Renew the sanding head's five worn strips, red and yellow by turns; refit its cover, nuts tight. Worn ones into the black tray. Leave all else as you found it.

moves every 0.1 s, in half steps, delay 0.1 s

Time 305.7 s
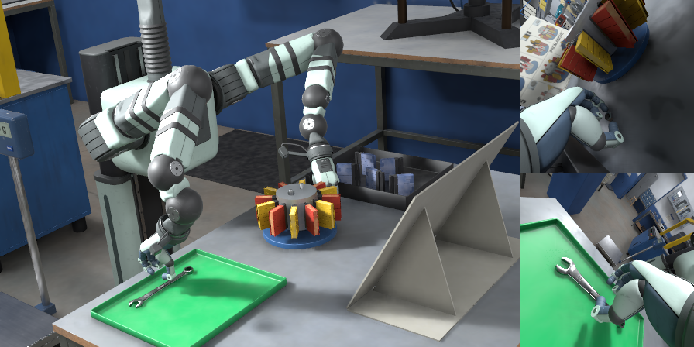C522 R433687591501600500424501565015t514520591i514559591m506537562r492534555e457599630 L525696680499600500477500597013t514479590i515443591m505463563r492466555e537614763

Lt501498500i500501501
Lt501495500i500504501
hold
Li500505500
Lt500498500i501505500
Li501505500
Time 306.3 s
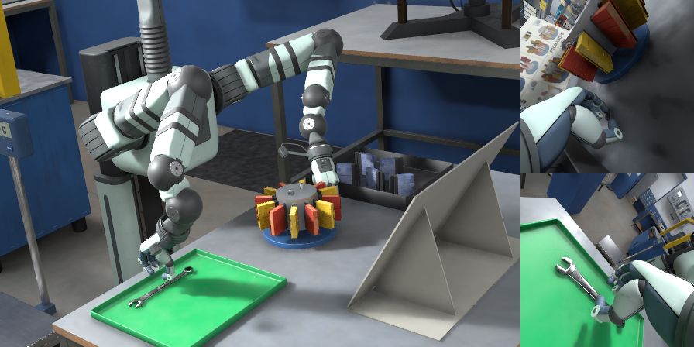C522 R433687591501600500424501565015t514520591i514559591m506537562r492534555e457599629 L525696680499600500477500597007t515474590i515447591m505463563r492466555e537614763

Lt500498500i501504500
Lt500501500i500501500
Lt500497498i500503498m500500498r500500498
Lt500496497i500504497m500500497r500503499
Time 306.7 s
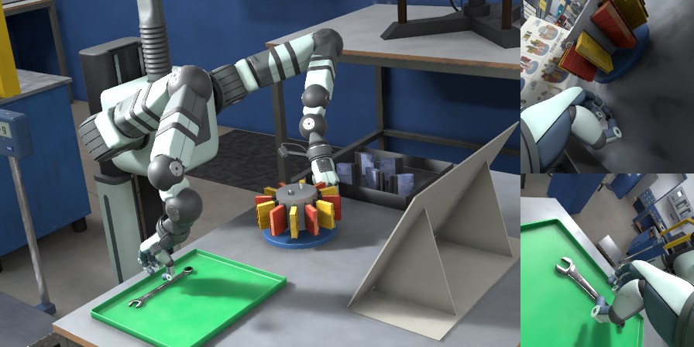C522 R433687591501600500424501565015t514520591i514559591m506537562r492534555e457599630 L525696680499600500477500597004t515474591i516451592m505463563r492466555e537614763

hold
Lr500503499
Lr500502500
hold
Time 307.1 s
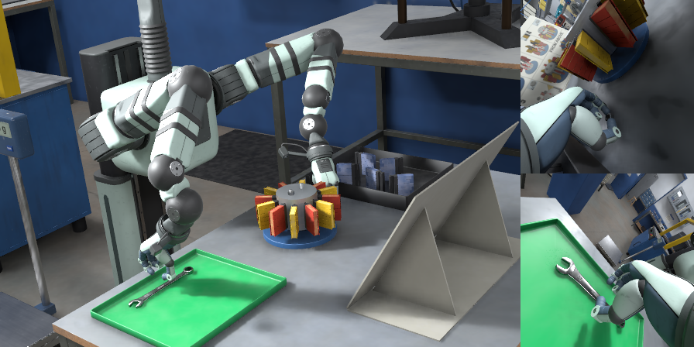C522 R433687591501600500424501565015t514520591i514559591m506537562r492534555e457599630 L525696680499600500477500597004t515473589i515451590m506463560r492470554e537614763

Lr500501501
Lr500501501
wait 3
L498486501r500501501
L498472501
L498454501
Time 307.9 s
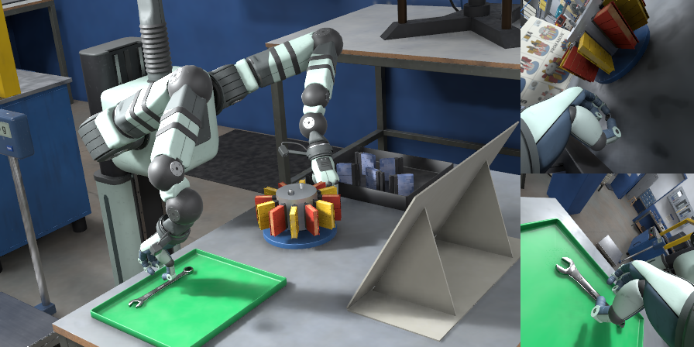C522 R433687591501600500424501565015t514520591i514559591m506537562r492534555e457599630 L525694680499600500477500597004t515473589i515451591m506463560r492472556e537613763

L498440501e488474508
L498430501e486468511
L497422499502498499500e484462508
L495410496502492499500
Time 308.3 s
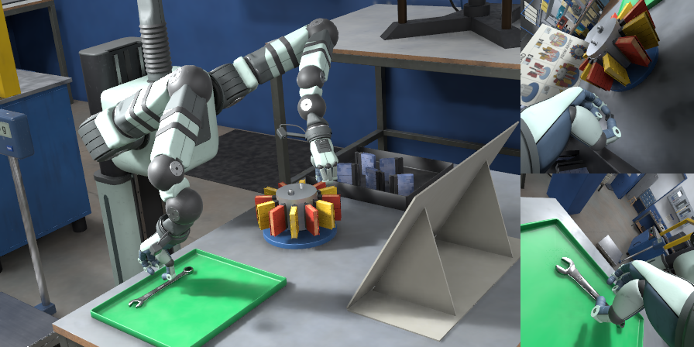C522 R433687592501600500424501565015t514520591i514559591m506537562r492534555e457599630 L525681680499600500477500597003t515473589i515451591m506463560r492472556e534607766

L492402488500484500500
L484404472499466498500
L478416457502446499500
L471442440502426499500e445406369
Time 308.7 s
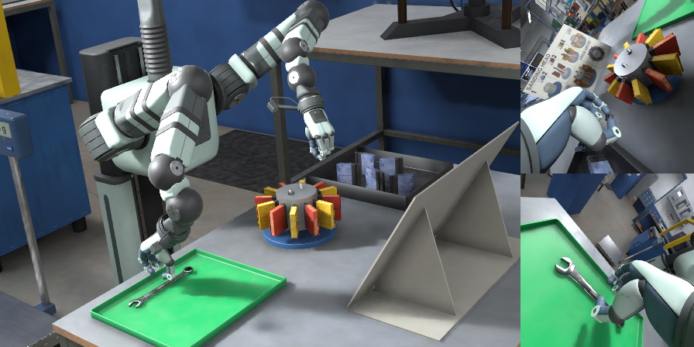C522 R433687592501600500424501565015t514520591i514559591m506537562r492534555e457599630 L523661676500600500459500591003t515473589i515451591m506463560r492472556e529594763

L465470427500412500500e431424333
L462490422498406501500e414450318
L462500422497404499500
L463516431499410498500e382494341
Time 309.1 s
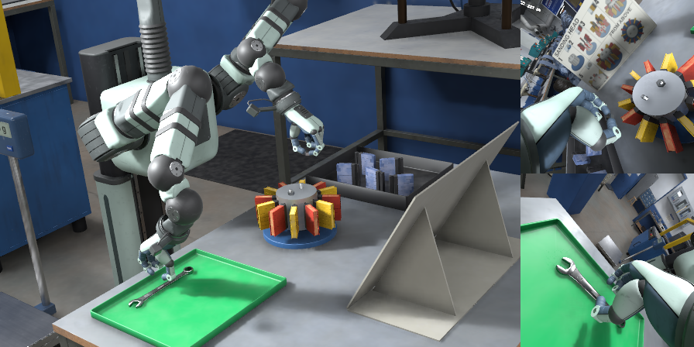C522 R433687591501600500424501565015t514520591i514559591m506537562r492534555e457599630 L516655660499600501413499548003t515473589i515451591m506463560r492472556e513578731

L468536442499422498500e379512366
L480536461499446498500e411518410
L492526484e457514459
L500514500e487506487
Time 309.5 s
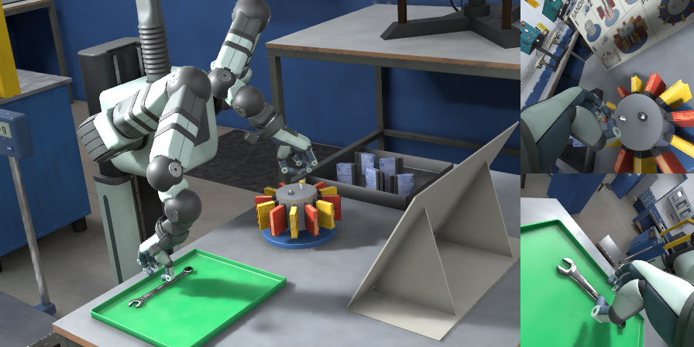C522 R433688591501600500424501565015t514520591i514559591m506537562r492534555e457599630 L510661648500600500400500501003t515473589i515451591m506463560r492472556e490578704

hold
hold
L499500503500500500500
hold
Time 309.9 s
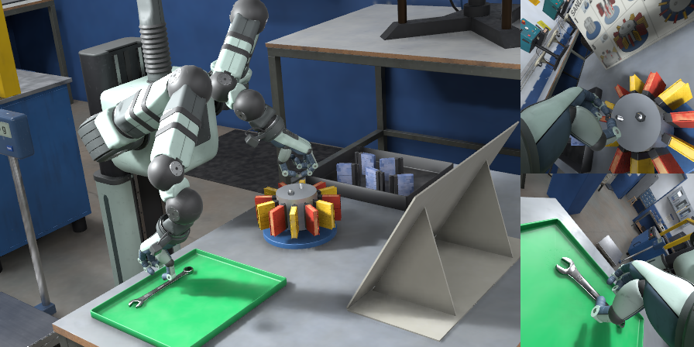C522 R433687591501600500424501565015t514520591i514559591m506537562r492534555e457599630 L511662649500600500400500501003t515473589i515451591m506463560r492472556e488579703

hold
L499498503
hold
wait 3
L502500506
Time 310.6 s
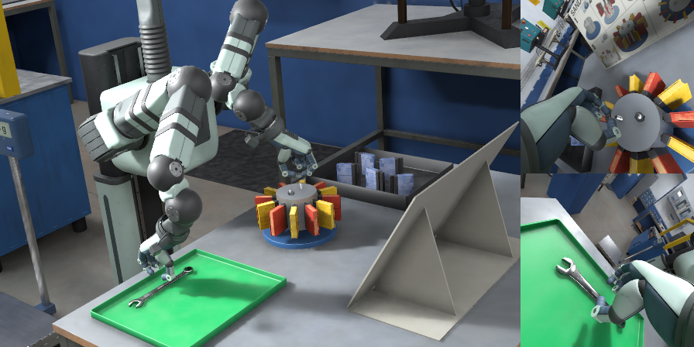C522 R433687591501600500424501565015t514520591i514559591m506537562r492534555e457599630 L511662649500600500400500501003t515473589i515451591m506463560r492472556e488579703

hold
hold
hold
L503506501
L506514498
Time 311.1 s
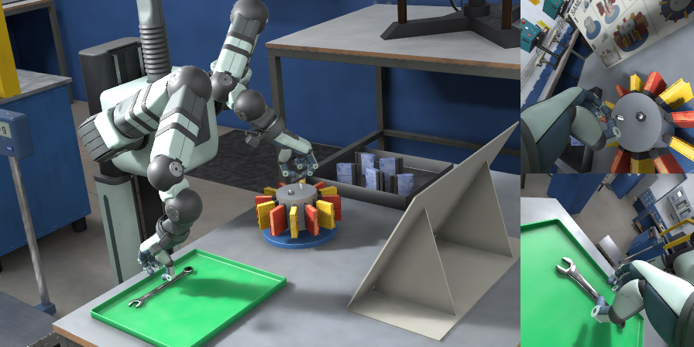C522 R433687591501600500424501565015t514520591i514559591m506537562r492534555e457599630 L511663649500600500400500501003t515473589i515451591m506463560r492472556e489579703

L506514501
L503510501
L499506503
L499504503
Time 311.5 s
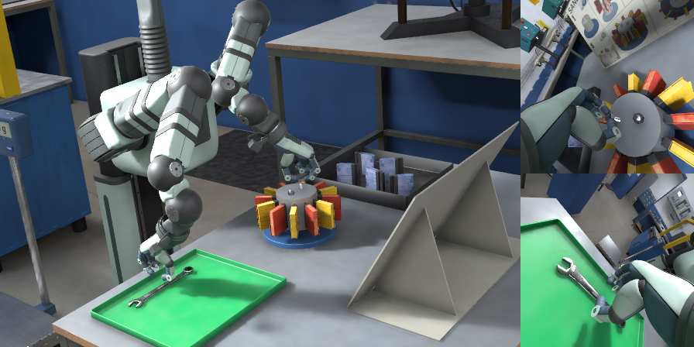C522 R433687591501600500424501565015t514520591i514559591m506537562r492534555e457599630 L512665648500600500400500501003t515473589i515451591m506463560r492472556e490580702

L499504503
L501502502
L500500504
hold
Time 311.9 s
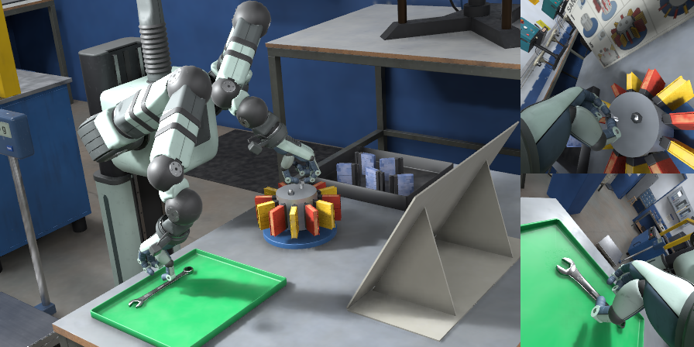C522 R433687591501600500424501565015t514520591i514559591m506537562r492534555e457599630 L512666648500600500400500501003t515473589i515451591m506463560r492472556e490581701

L498500504
L497500502
L498500501
hold
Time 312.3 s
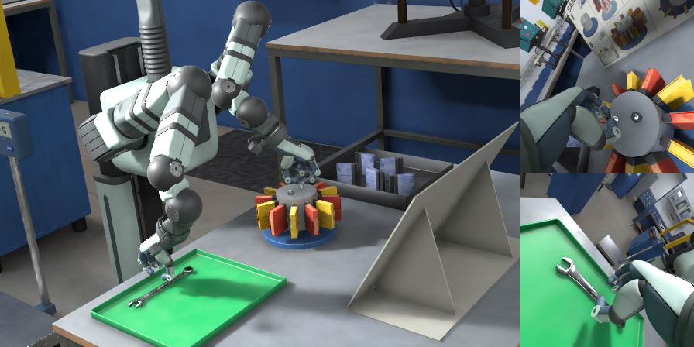C522 R433687591501600500424501565015t514520591i514559591m506537562r492534555e457599630 L512667649500600500400500501003t515473589i515451591m506463560r492472556e490581701

L501500502
L499502503
L500504504
L499504503
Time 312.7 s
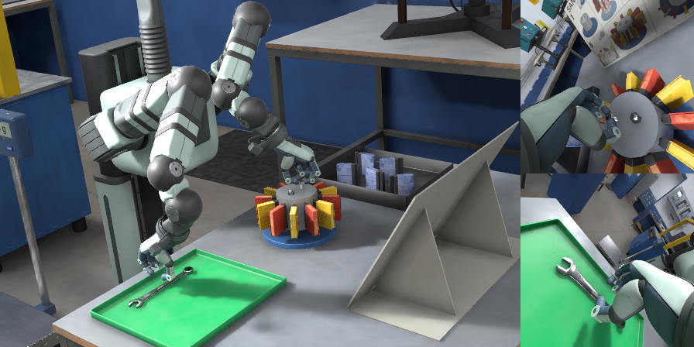C522 R433687591501600500424501565015t514520591i514559591m506537562r492534555e457599630 L512667648500600500400500501003t515473589i515451591m506463560r492472556e490581701

L499504503
L499504503
hold
hold
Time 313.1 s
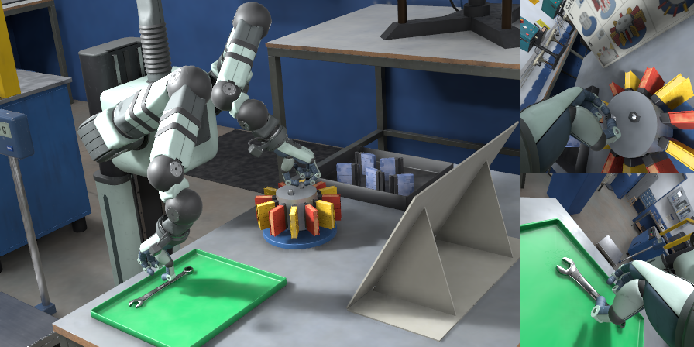C522 R433687591501600500424501565015t514520591i514559591m506537562r492534555e457599630 L512668648500600500400500501003t515473589i515451591m506463560r492472556e490582700

hold
Lt500498500i500501500m500500502r500494499
L500500504t500496499i500503499m500500501r500495498
L500500504500502500500t501493498i501505498m500500497r500497497
L500500504500504500500m500500497
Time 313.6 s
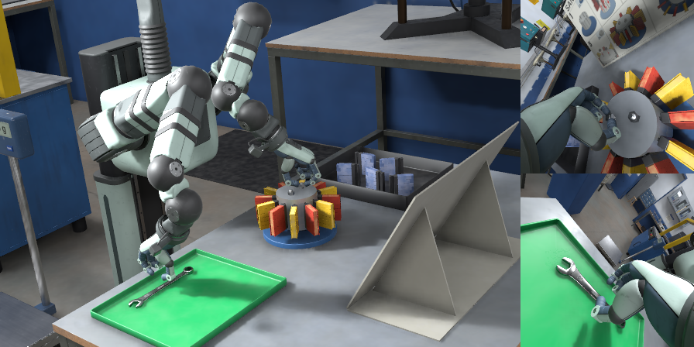C522 R433687591501600500424501565015t514520591i514559591m506537562r492534555e457599630 L512668648500600500400500501003t515473590i515451591m506463561r492468555e490582700

L499500503500508500500m500500497r500500497
L501500502498514501500i501506498m500500497
L501500502498532501500r500500497
L502500503500554500500m500500497
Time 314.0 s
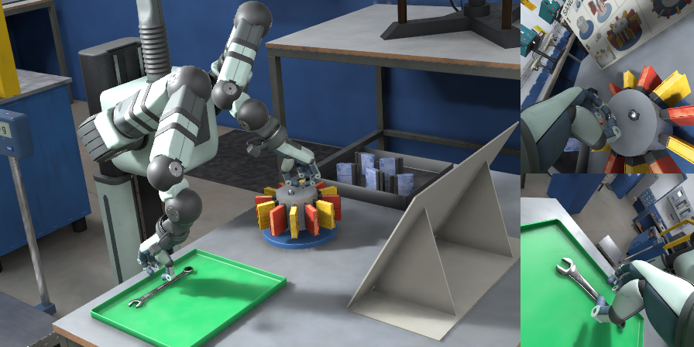C522 R433687591501600500424501565015t514520591i514559591m506537562r492534555e457599630 L512668648500600500400500508003t515473590i515451591m506463557r492467552e491581702

L502502503500578500500
L500502504500598500500m500499498r500499498
L500500504501606502500
L500500504501606502500
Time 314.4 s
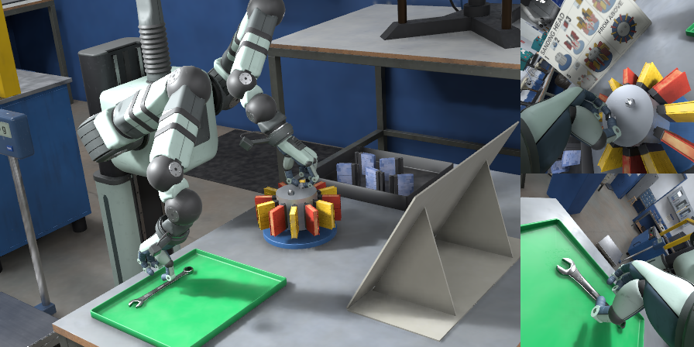C522 R433688591501600500424501565015t514520591i514559591m506537562r492534555e457599629 L512668648500600500419500558002t516472590i515451591m506463554r492467549e501577714

L499500503500606500500e591538587
L499502506498608501500t499494498m500500499r499499499
L500502504499608503500
L500500504501608502500
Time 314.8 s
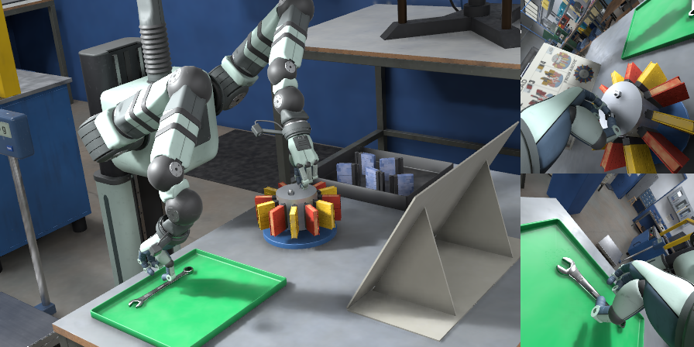C522 R433688591501600500424501565015t514520591i514559591m506537562r492534555e457599630 L512669648500600500484500599002t515471590i515451591m506462553r492466548e519583732

L500500504500608500500
L500502504498608501500t500496498r500499499
L500502504501608502500
L502502506501608502500
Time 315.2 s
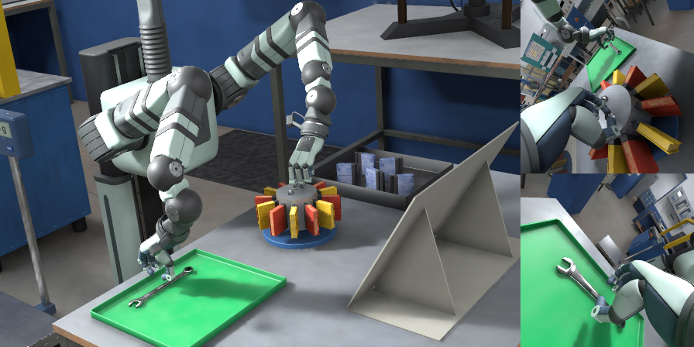C522 R433687591501600500424501565015t514520591i514559591m506537562r492534555e457599630 L512669648500600500559500581002t514471590i515450592m506462552r491465547e525590731

L502502506501608502500
L502502506501608502500
L502502506503606501500
L502500506502606499500
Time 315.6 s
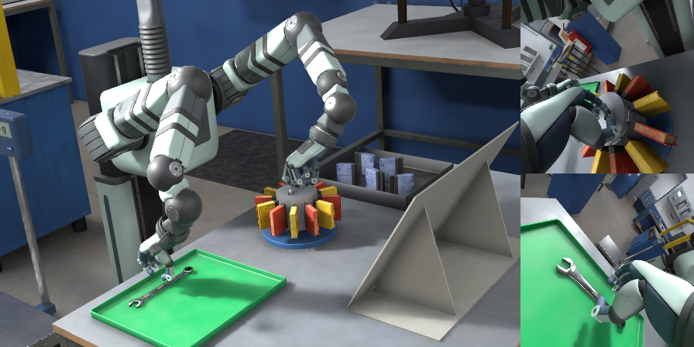C522 R433687591501600500424501565015t514520591i514559591m506537562r492534555e457599630 L512669648500600499599500514002t514471590i515450592m506462552r491465547e520594715

L500500504500608500500
L500500504500606500500
L502500506502594499500
L502500506502578499500e449514454
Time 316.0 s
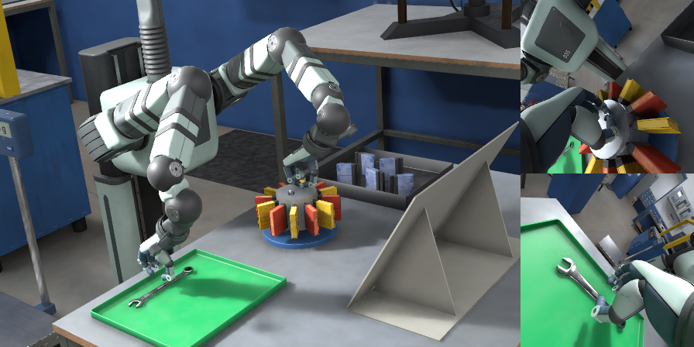C522 R433688591501600500424501565015t514520591i514559591m506537562r492534555e457599630 L512669649500600499580500439002t514471590i515450592m506462552r491465547e508598698

L500500504500560500500
L498500504500544500500i501504498r500499500
L497498502500524500500t501495498
hold
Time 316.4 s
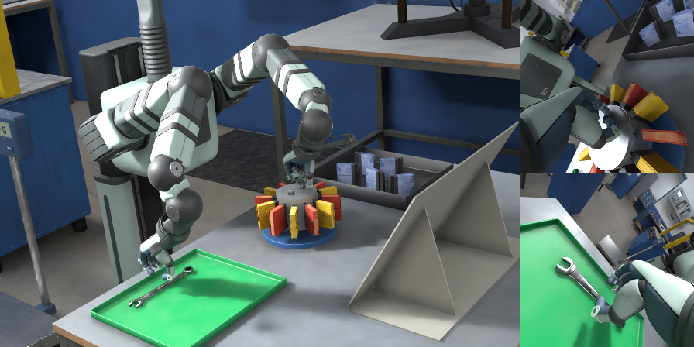C522 R433687591501600500424501565015t514520591i514559591m506537562r492534555e457599630 L513669649500600500543500410001t514471590i516454591m506462552r491464546e499599691

Lt500494498i500505498
Lt500494498
Lt500495498i500504498
L498500501t500499499i501501499
L499500498500494500500t500501500i500499500
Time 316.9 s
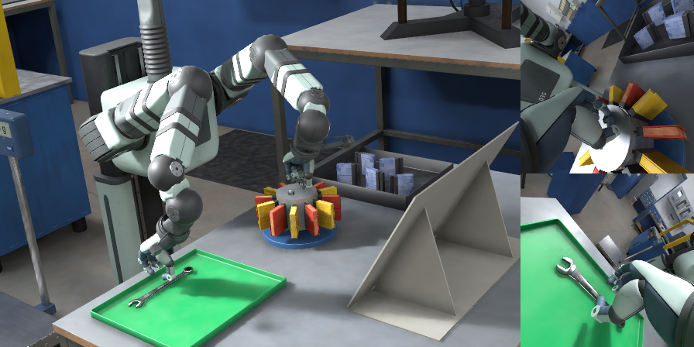C522 R433687591501600500424501565015t514520591i514559591m506537562r492534555e457599630 L513669649500600500540500408000t515470590i516454591m506462552r491464547e498599691

L499498498500474500500
L498498501499452498500t500501500i500499500
L498500501499420498500t500502500
L500500500500394500500t500504500i500498499
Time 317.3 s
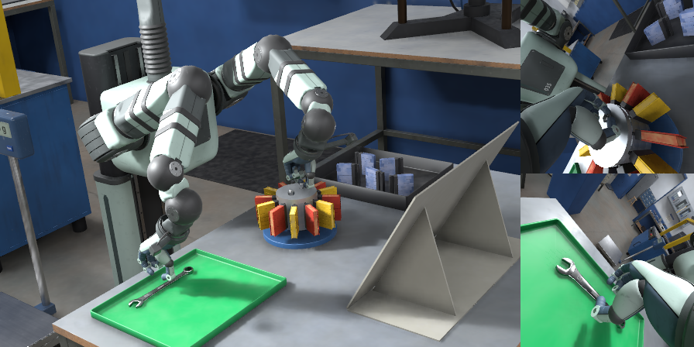C522 R433687591501600500424501565015t514520591i514559591m506537562r492534555e457599630 L513669649500600500555500417002t515471590i516451591m506462552r491464547e502600693

L501500502500384500500t499507501i499492499m500501503r500501502
L502500503500382500500t499505501i499492500m500501505r500502505
L499498503500382500500i498493500m500500506r500502506
L499496506500382500500i499497500m500500505r500501505
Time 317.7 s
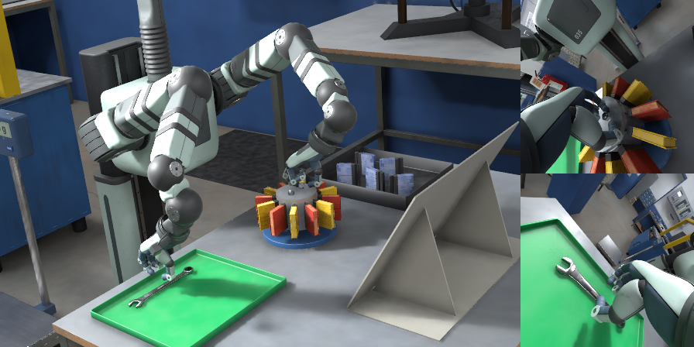C522 R433687591501600500424501565015t514520591i514559591m506537562r492534555e457599630 L513669649500600500599500484011t515477590i515444591m506463555r491465549e515596707

L499496506499382498500i500501501m500500505r500500504
L499498506499382498500
L498498504499382498500r500500502
L498498501499384498500i500501500
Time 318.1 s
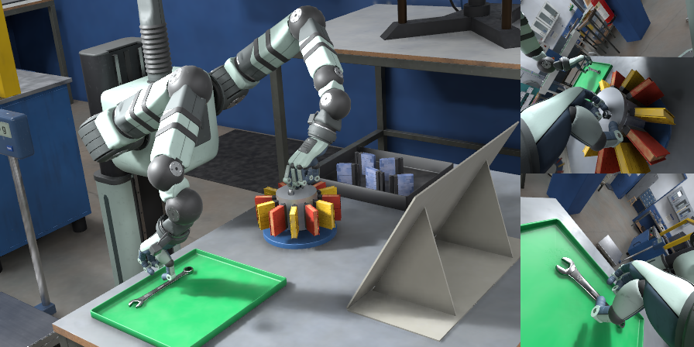C522 R433687591501600500424501565015t514520591i514559591m506537562r492534555e457599630 L513669649500600501575499566013t514478591i514442592m506463561r491466555e524590728

L497498499497384499500
L498498501497384499500
L498498501499386498500e453460459
L497498499499390498500i500501499e442468432
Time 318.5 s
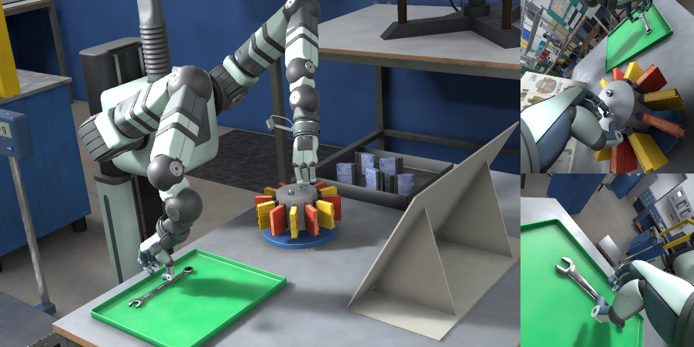C522 R433687591501600500424501565015t514520591i514559591m506537562r492534555e457599630 L512669650500600500498500600013t514478591i514443592m506463562r491466556e520583734

L496498498499390498500
L496498498499390498500
L496498498499386498500
L497500499500384500500
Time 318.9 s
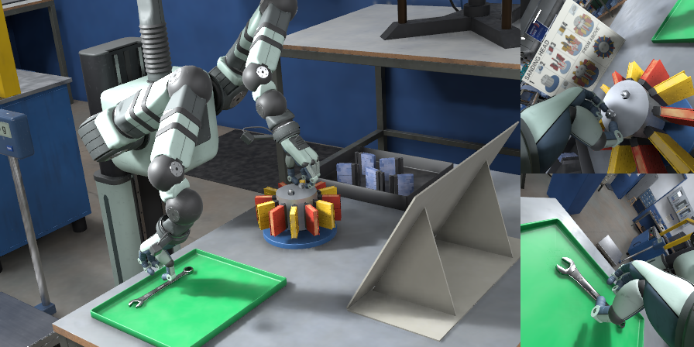C522 R433687591501600500424501565015t514520591i514559591m506537562r492534555e457599630 L512669649500600500426500568012t514478591i514444591m506463562r491466556e504577717

L497500499500404500500e442530421
L497500499500436500500
L497500502500468500500
L498500504500488500500
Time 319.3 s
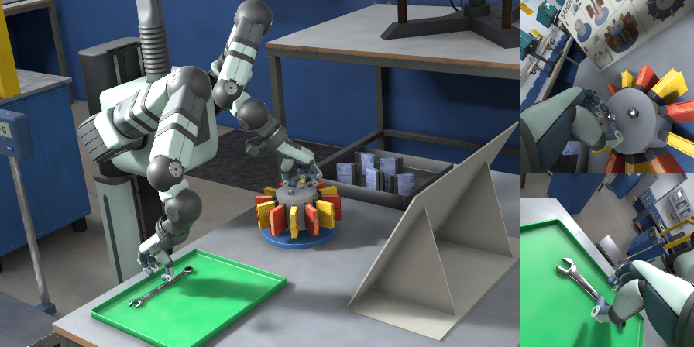C522 R433688591501600500424501565015t514520591i514559591m506537562r492534555e457599630 L512669649500600500400500506012t514478591i514444591m506463562r491466556e491581702

L499498503
hold
hold
L498500501500506500500t500496500i500503501
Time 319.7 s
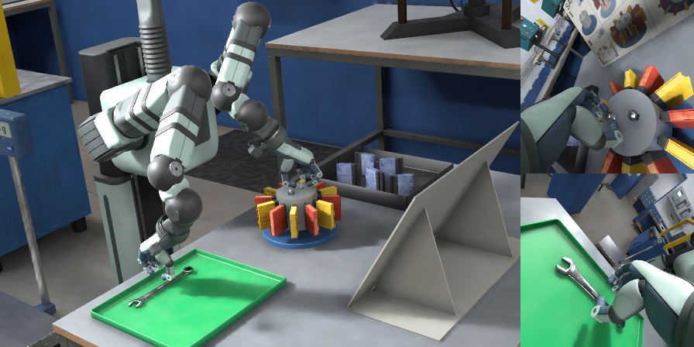C522 R433687591501600500424501565015t514520591i514559591m506537562r492534555e457599630 L512669649500600500400500501012t514478591i514444591m506463562r491466556e490581700

L498500501500514500500t500495500i500504501
L499498503500518500500i500505500
L499498503500518500500i501505500
L499498503499516498500i501505500
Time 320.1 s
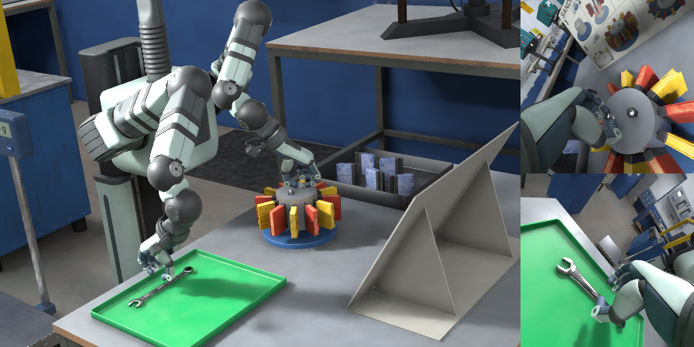C522 R433687591501600500424501565015t514520591i514559591m506537562r492534555e457599630 L512669649500600501401500510006t514474591i515448592m506463562r491466556e491580702

L499500503500514500500t500498500i500501500
L498500504500528500500i500499499
L498500504498548501500t500502500i500502499
L500498504498574501500t501499499i501505498r500500499
